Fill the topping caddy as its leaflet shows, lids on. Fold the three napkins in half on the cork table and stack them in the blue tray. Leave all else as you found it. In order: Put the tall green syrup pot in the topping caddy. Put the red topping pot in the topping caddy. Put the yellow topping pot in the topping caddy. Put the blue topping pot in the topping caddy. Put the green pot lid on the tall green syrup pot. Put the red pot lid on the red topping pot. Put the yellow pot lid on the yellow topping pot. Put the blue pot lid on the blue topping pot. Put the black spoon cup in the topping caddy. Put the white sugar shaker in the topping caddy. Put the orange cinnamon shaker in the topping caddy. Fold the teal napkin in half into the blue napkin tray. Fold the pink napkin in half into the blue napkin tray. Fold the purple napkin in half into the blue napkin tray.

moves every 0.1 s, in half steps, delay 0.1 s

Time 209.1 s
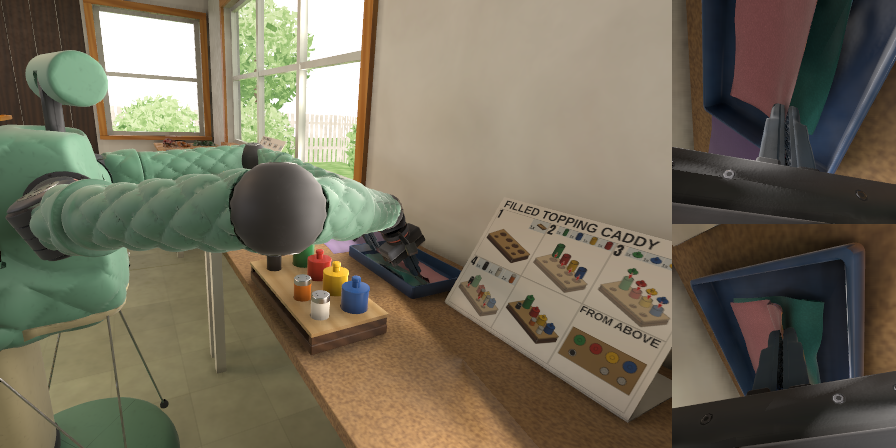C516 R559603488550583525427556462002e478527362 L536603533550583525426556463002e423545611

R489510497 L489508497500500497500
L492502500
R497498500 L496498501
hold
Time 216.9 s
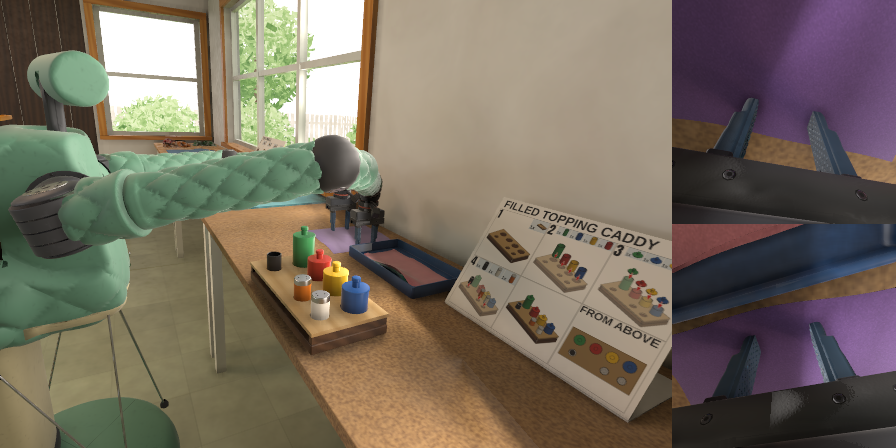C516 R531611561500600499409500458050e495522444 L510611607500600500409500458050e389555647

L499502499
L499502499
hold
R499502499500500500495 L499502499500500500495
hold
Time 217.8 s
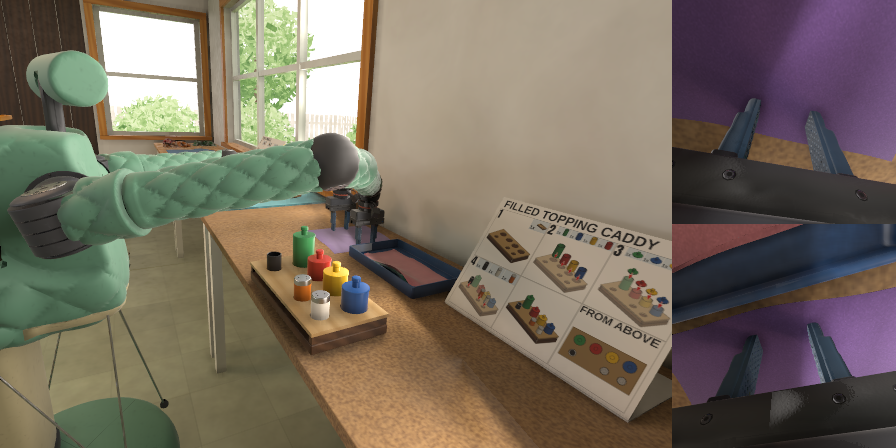C516 R531611561500600499409500458042e495522444 L510611607500600500409500458042e389555647

hold
R499502499500500500495 L499502499500500500495
hold
R499502499501500501496 L499502499500500500495
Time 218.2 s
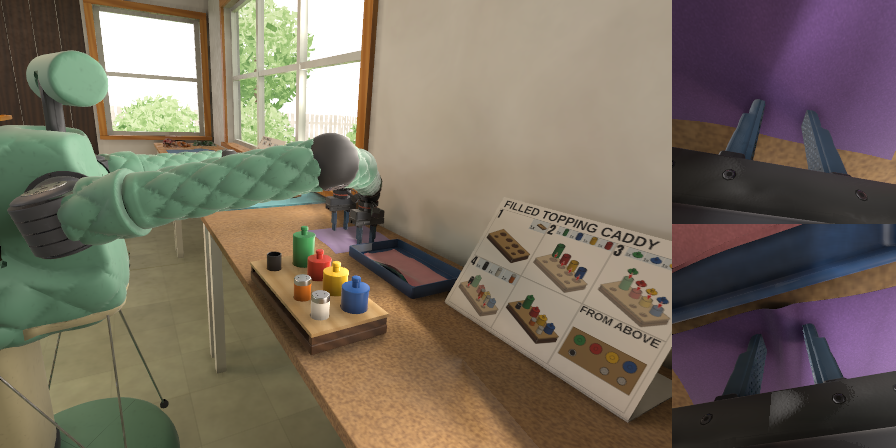C516 R531611561500600499409500458034e495522444 L510611607500600500409500459034e389555647

hold
hold
R496502498500500500495 L499502499500500500495
hold
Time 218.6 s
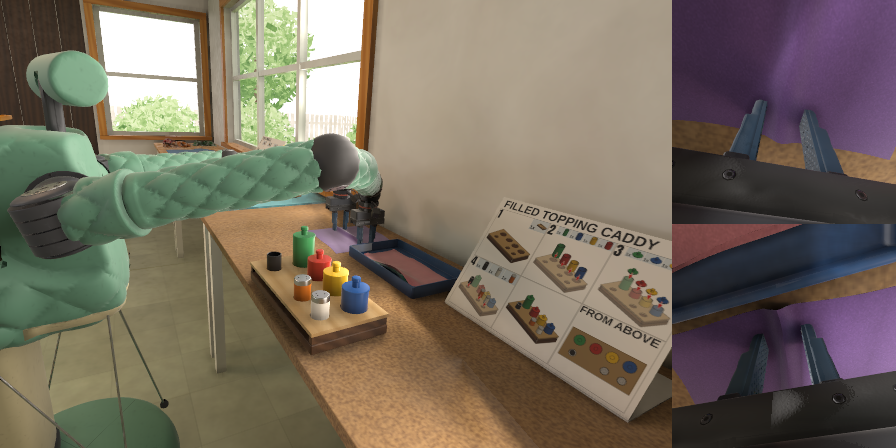C516 R531611561500600500409500458030e495522444 L510611607500600500409500458030e389555647

hold
R499502499500500500496 L499502499500500500496
hold
R499502499500500500494 L499502499500500500495
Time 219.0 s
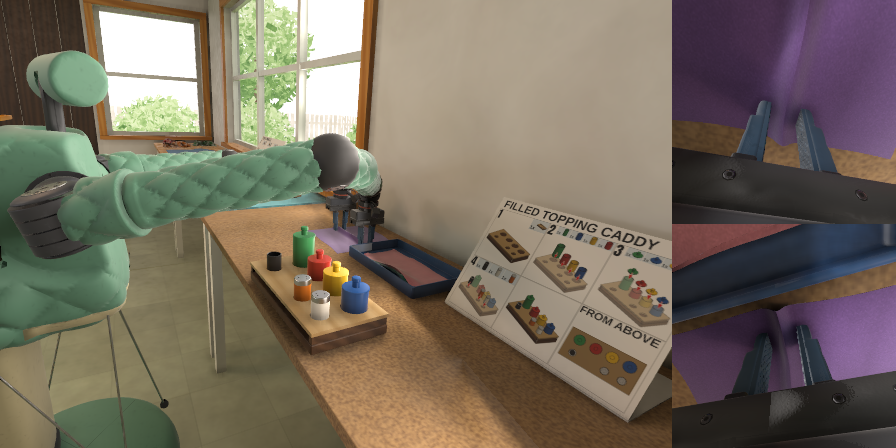C516 R531611561500600500409500458027e495522444 L510611607500600500409500458026e389555647

hold
R499502499500500500496 L499502499500500500495
hold
R499502499500500500495 L499502499500500500495
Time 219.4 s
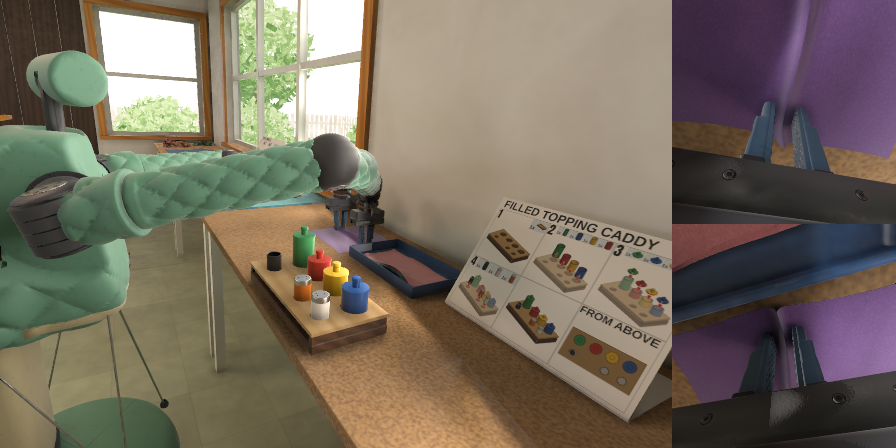C516 R531611561500600499409500458014e495522444 L510611607500600500409500458014e389555647

hold
R497502497500500500493 L499502499500500500493
hold
R499502499500500500504 L499502499500500500503
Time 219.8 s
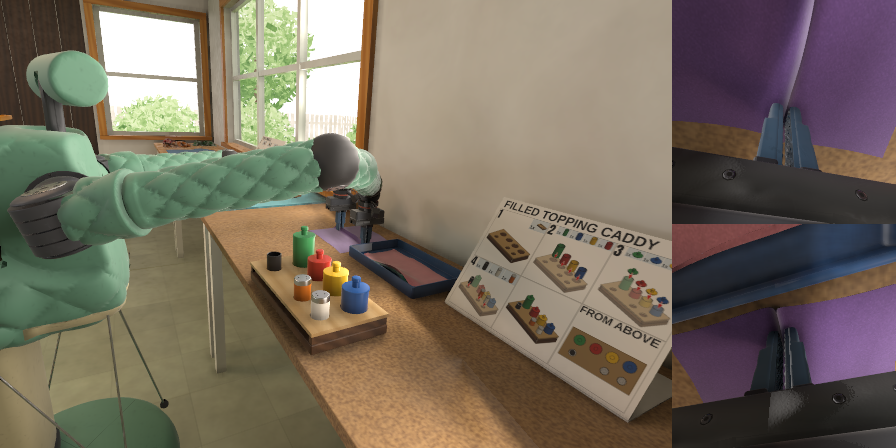C516 R531611561500600500409500458005e495522444 L510611607500600500409500458005e389555647

R499502499500500500495 L499502499500500500495
hold
hold
hold
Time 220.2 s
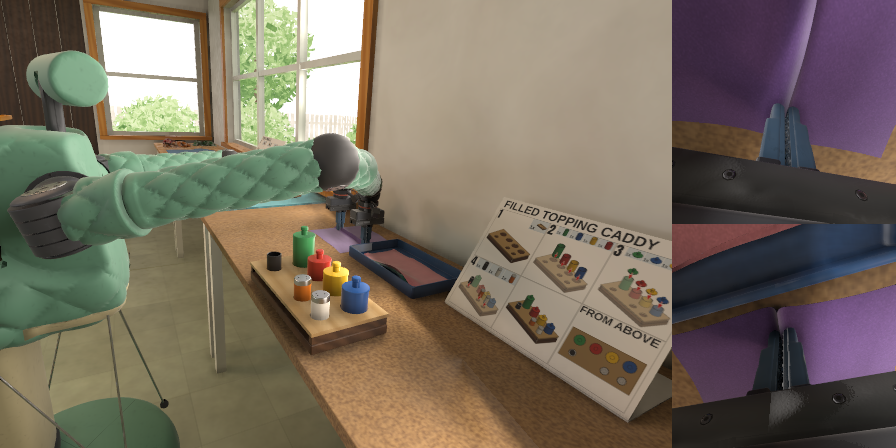C516 R531611561500600500409500458002e495522444 L510611607500600500409500458002e389555647

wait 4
R499494499 L499494499
R499484499 L499484499
R499470499 L499468499
R496458498 L496458498
R496454498 L496454498
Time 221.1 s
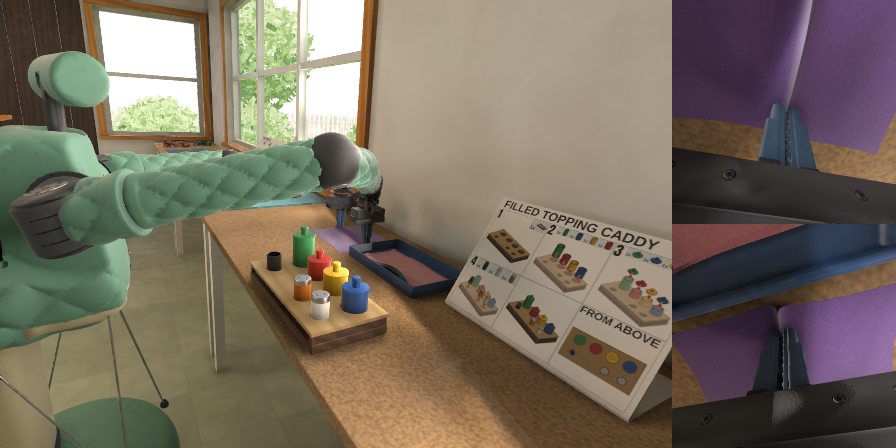C516 R531606562500600500409500458002e494520443 L510606607500600500409500458002e389553647

R497456497e502508514 L499456499e515484489
R500458497e498496515 L500458497
R500460497e495488515 L500460497
R499456499 L499458499
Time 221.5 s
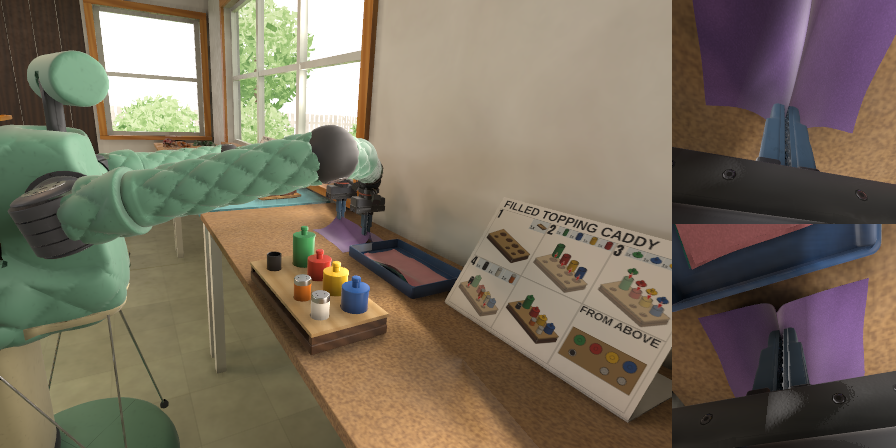C516 R531598561500600499409500458002e493516442 L510598607500600500409500458002e389548647

R499456499 L499454499
R499458499 L497456497
R499458499 L497458497
R496458498 L496460498
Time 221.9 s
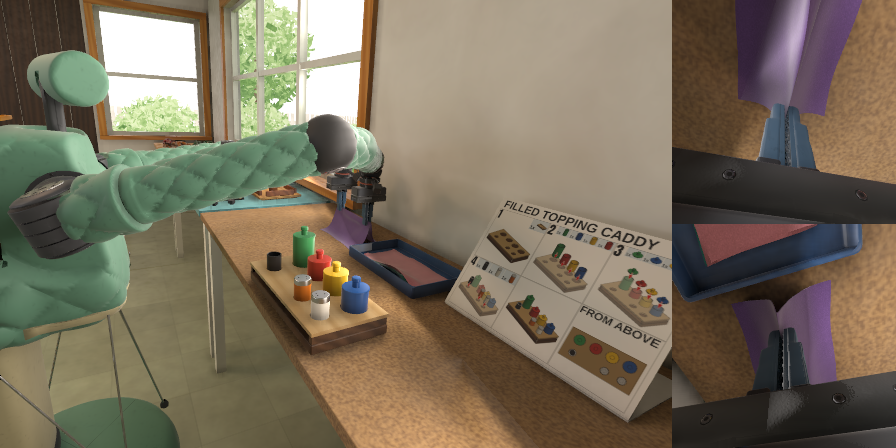C516 R531588561500600499409500458002e492512442 L510588607500600500409500458002e390544646

R490462495 L492462497
R481474491 L482472492
R474484486 L474484486e499500501
R469490485 L469492485e491500505
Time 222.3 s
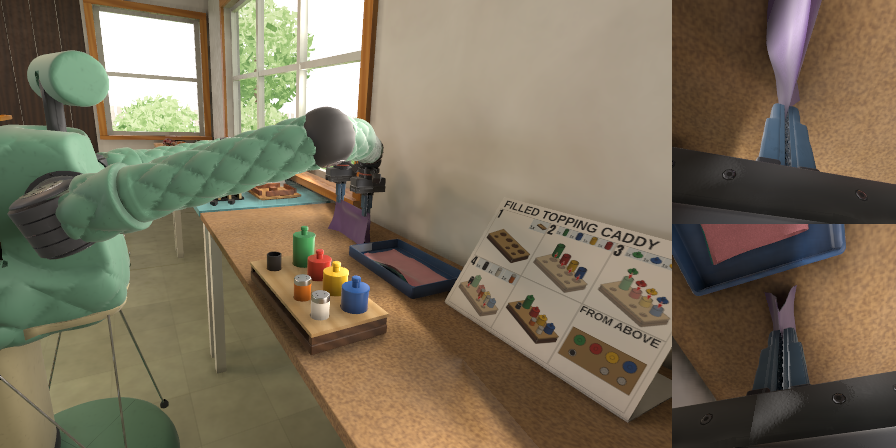C516 R528583560500600499409500458002e491509439 L507583606500600500409500458002e388542647

R468494486e500500497 L468494486
R467498484 L467498484
R468500486 L467500484
R469506485 L468506486
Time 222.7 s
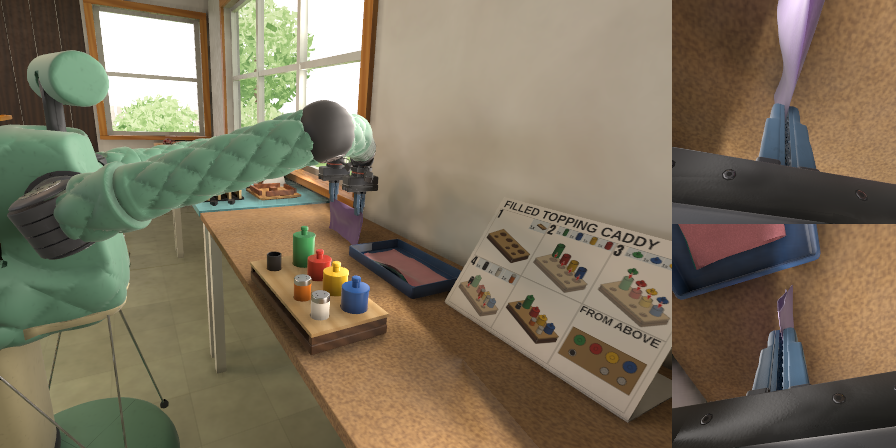C516 R521582557500600499409500458002e491507435 L500582602500600500409500458002e383541650

R469510485 L471510486
R469512485 L471512483
R469514485 L469514485
R471516483 L469516487501500499500
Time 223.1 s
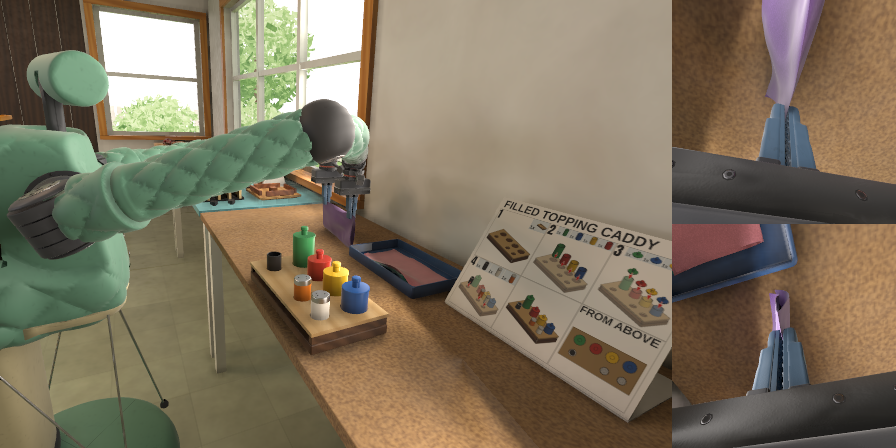C516 R514586554500600500409500458002e491507431 L493586599500600500409500458002e379543653

R474516486500500497500 L472516488
R475520488503500494500e502506496 L474520486502500496500
R475522488505500493500 L475522488503500492500
R475522488503500492500 L476522489503500492500
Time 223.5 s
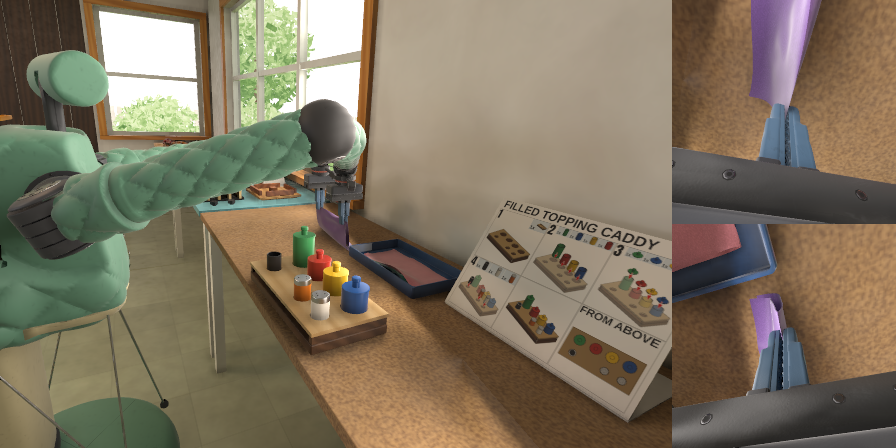C516 R509590551503600501409503458002e491506427 L488590597503600502409503458002e375546656

R478524488503500492500 L478524488503500492500e490514507
R479526489505500493500 L479526489503500492500
R478524488505500493500 L479524489503500492500
R478524488503500492500 L478524488505500493500
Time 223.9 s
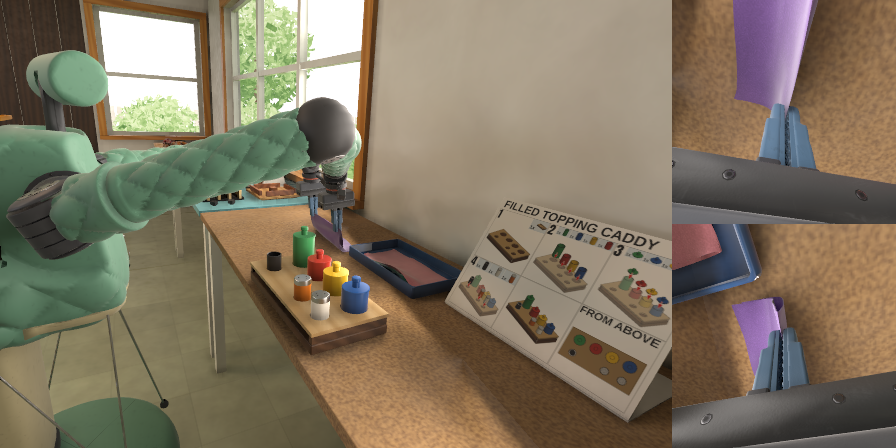C516 R504596549509600504410510458002e491507425 L483596595510599504410510459002e370549658

R479524489503498492500 L478522491505500493500
R479524489503500492500 L479522489503500492500
R483520491505500493500 L482520489502500493500
R485518492503500494500 L485520492503500494500
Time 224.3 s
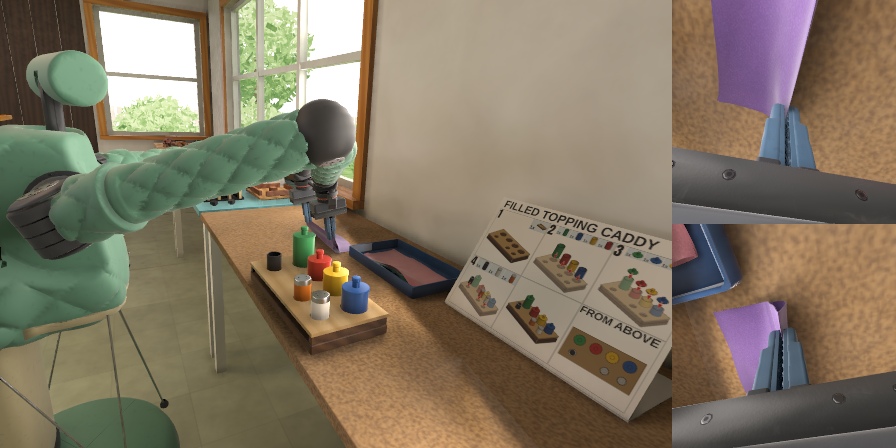C516 R500602547515599506411517459002e491507423 L479602593515599507410517459002e366551660

R488518492503500494500 L488518492503500494500
R489518494503500494500 L489516494503500494500
R490516493503500494500e502506509 L489516494503500494500
R490514493503500494500 L490514495503500494500
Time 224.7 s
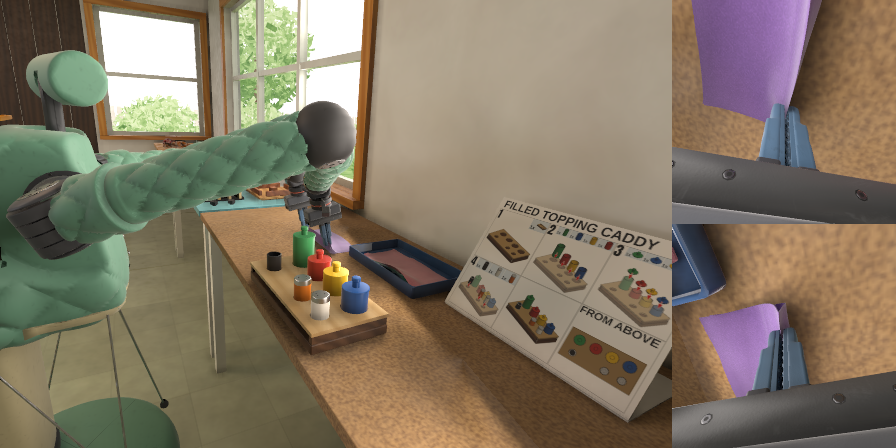C516 R498606546519598509411521459002e491508422 L477606591519598509411521459002e364554661

R492510494502500496500 L492510494502500496500
R494506497500500497500 L496504496
R497502497
L499500499
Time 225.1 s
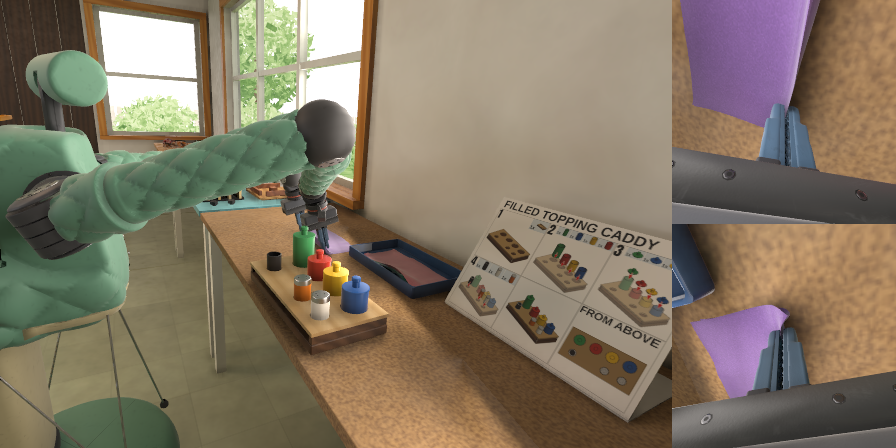C516 R496608545522597510412524459002e491507423 L475608591522597510412524459002e363555662

hold
hold
R503494500e505514509 L504492502e507496496
R507488502e502506509 L508484503501500499500
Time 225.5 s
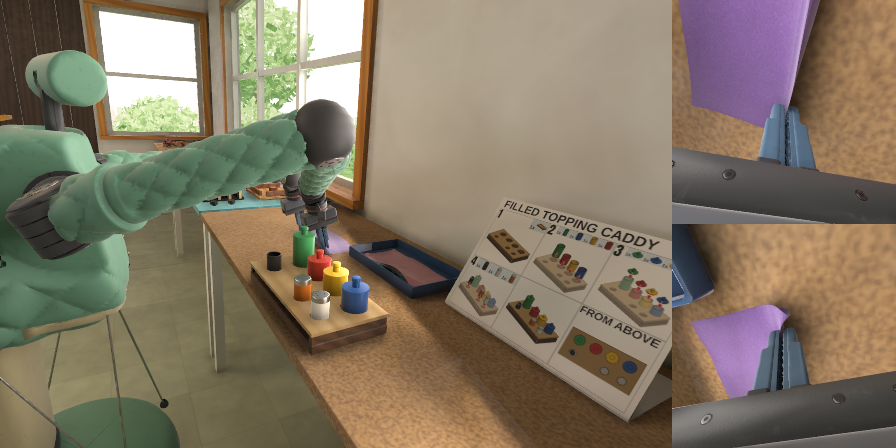C516 R496608545522597510412524459002e491508422 L475609591522597510412524459002e363554662

R511478503501500499500 L511474503
R513466505 L511466503501500499500
R517458506500500497500 L514458506
R519454509 L518454508500500497500
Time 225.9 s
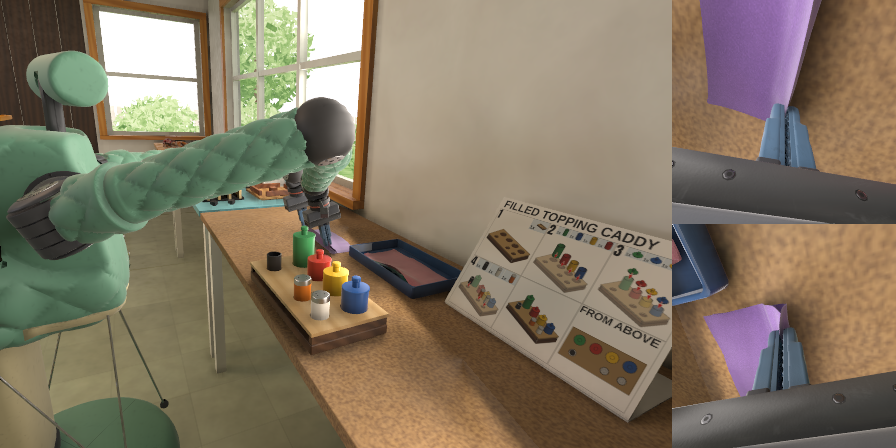C516 R500602547523597510412525459002e490505422 L479602593522597510412525460002e364551661

R522452512501498499500 L521452511502498496500
R524452511 L522450512
R524452511502500496500e497490511 L522450509e519480491
R521452511e495488515 L522450509501500499500e519480491
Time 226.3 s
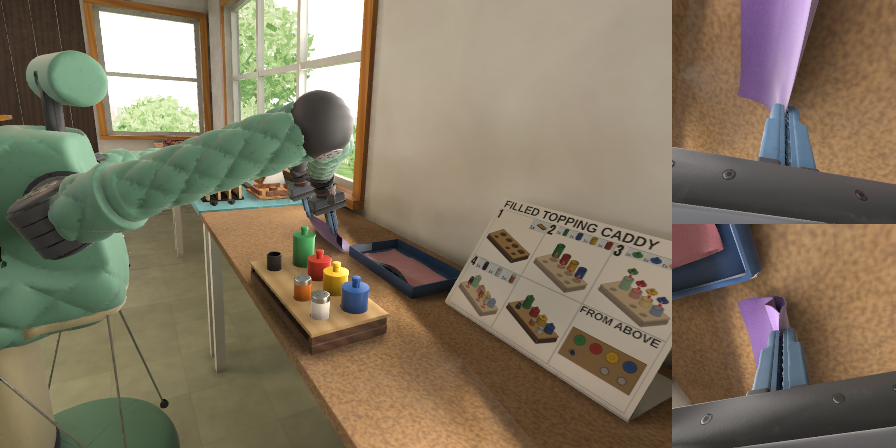C516 R505593550524597511413526459002e489502422 L483593595524596511413526459002e366546660

R521450511e498492513 L519450509502500496500e517484489
R521452511501498499500e499496514 L519450509
R524452511502498496500 L522452509503498497500
R522452509 L522452509
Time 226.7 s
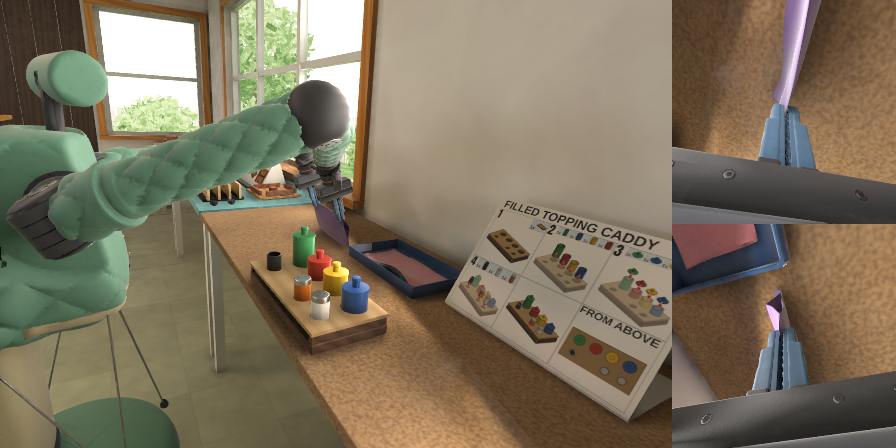C516 R509583552525596512414528458002e487498423 L488583598525596512413528459002e369542659

R524448511 L522450509
R522450509501500499500 L522452509500500497500
R527454505502500496500 L525454504502500496500
R533458500 L531454498
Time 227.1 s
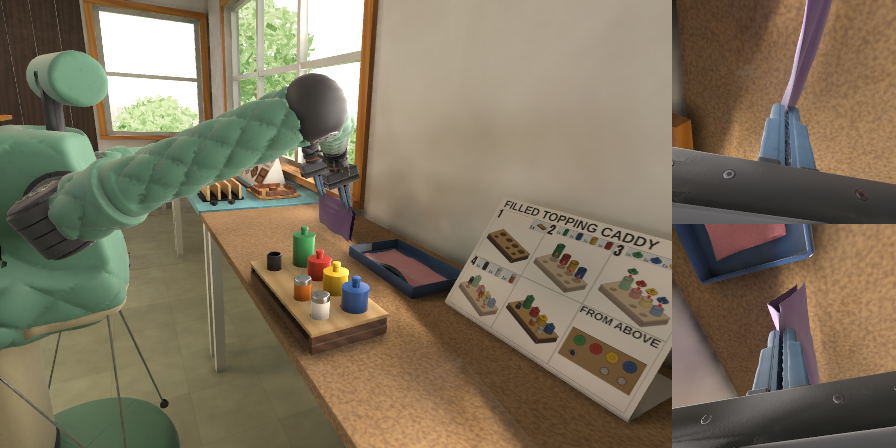C516 R515573555527596512414530458002e486496424 L493573600527596513414530459002e372538656

R540466487503498497500 L540464485502500496500e544486473
R548478475503498497500 L548476475502498496500e546490471
R555486463502500496500e505514485 L552486463503498494500e558496463
R558494457502500496500e506516480 L557494456e563502459
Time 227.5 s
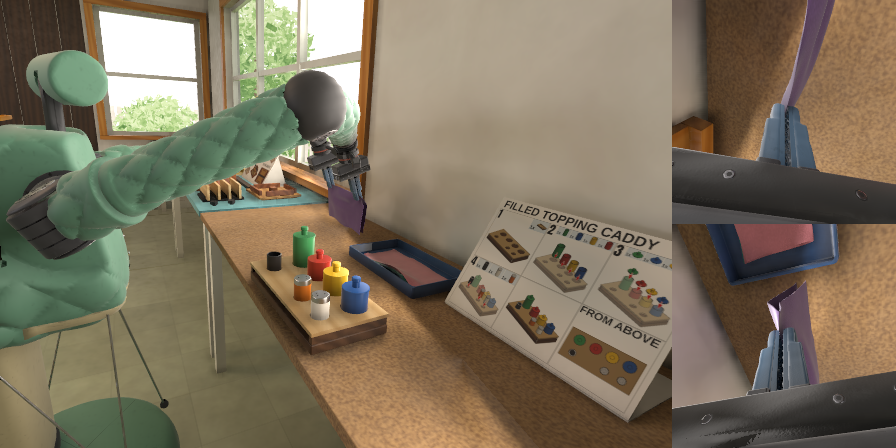C516 R525567552529595514415532458002e486496420 L503566597529595514415532458002e381534651

R560496456503500494500 L558496454503500494500e567504455
R557498456503500494500 L557498456503500494500e560502456
R559498454502500496500 L556498454502500496500
R559498454502500496500 L556496454502500496500
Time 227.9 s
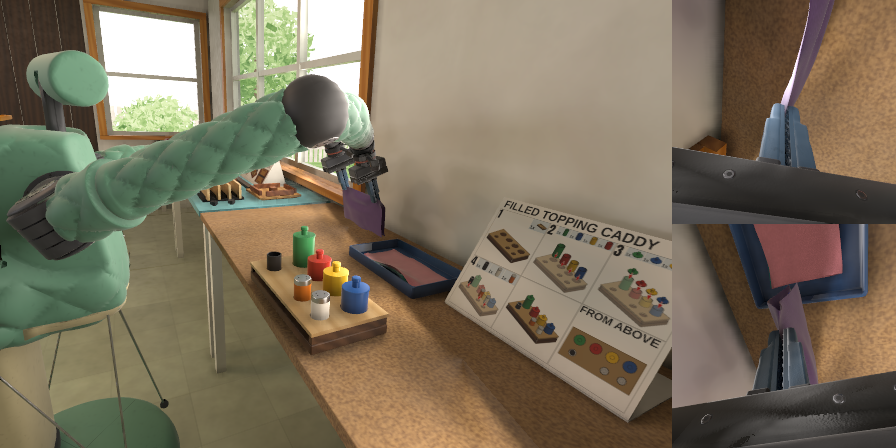C516 R539567542532593516416535458002e486499411 L516567587531594516416535459002e393533641

R557498456502500496500 L557498456503500494500
R557498458502500496500 L557498456503500494500
R558496457502500496500e506520489 L557496456502500496500
R558496457502498493500 L557498456500500494500
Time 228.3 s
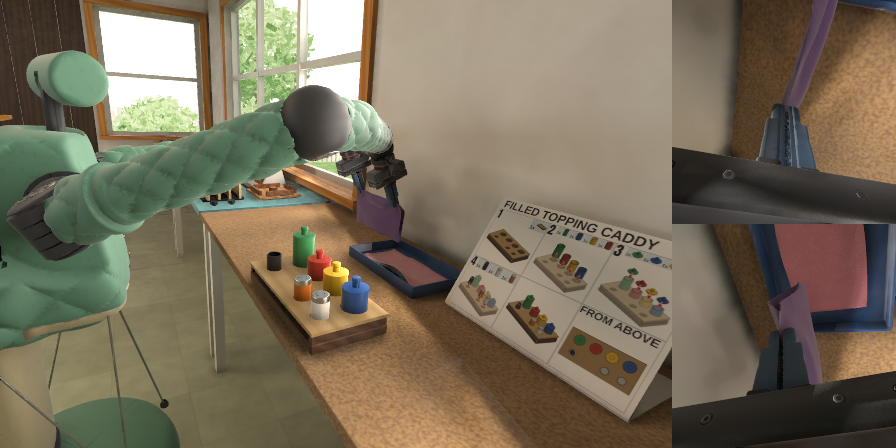C516 R554567531534592517417538459002e487503405 L532567576534592517417538459002e405533631

R557494456 L556498457502498493500e552502441
R557496456502500496500 L557498456503498494500
R557496458502500496500 L557496456503500494500
R557498458502500496500 L556496457
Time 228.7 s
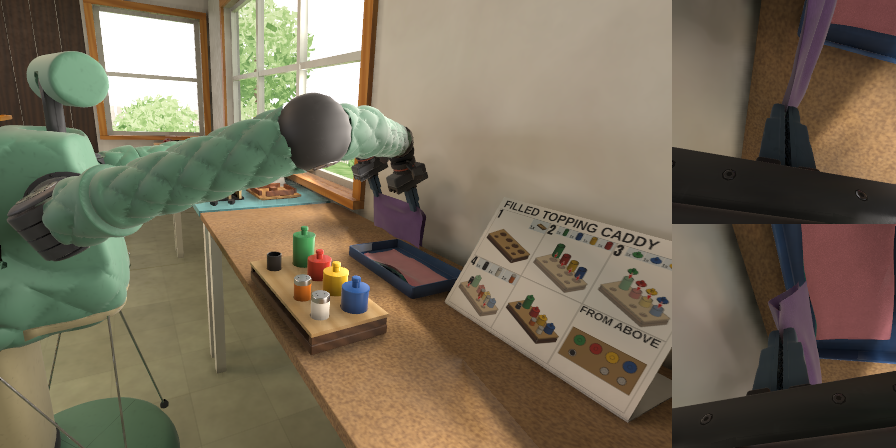C516 R566567523537591518419541459002e487507399 L544567567537591519419541459002e416532618

R555498460503500494500e510520502 L554496461502500496500
R554496461 L551498461503500494500
R548496467502500496500 L547500465
R545502472500500494500 L544502473500500494500
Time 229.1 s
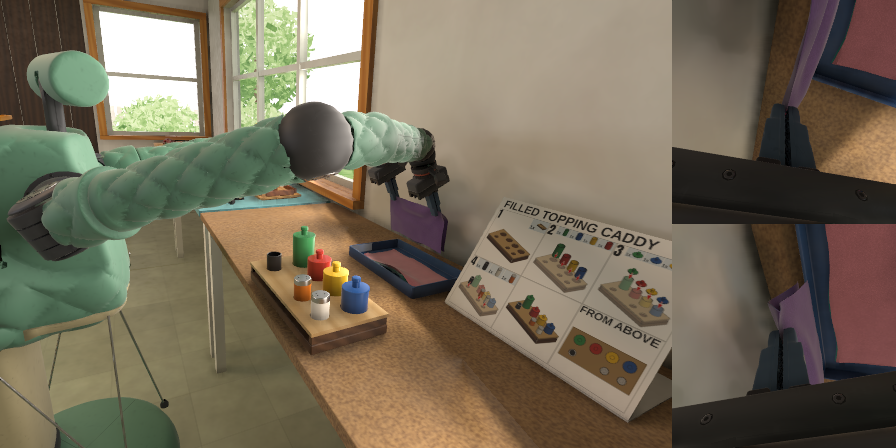C516 R580568513539590520420544459002e488510396 L558568557539590520420544460002e424532605

R539504480 L539504480500500494500
R535504484502500496500 L535506484502500496500
R532506487503500494500 L532506487503500494500e528510447
R532506487503500494500 L530506489503500494500
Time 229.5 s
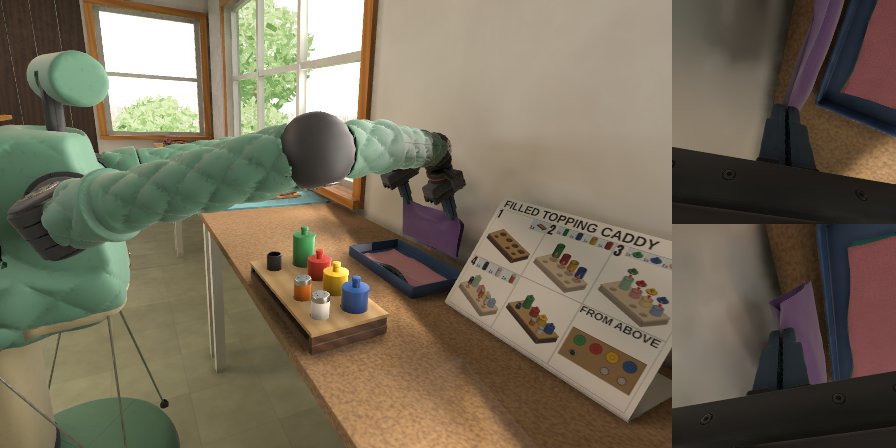C516 R589569509542588521421547460002e489513396 L566570553541589521421546460002e429533597

R530506491502500496500 L529506490502500496500
R526506493502500496500 L526508493502500496500
R519506497 L519506494502500496500
R511502498 L511502498
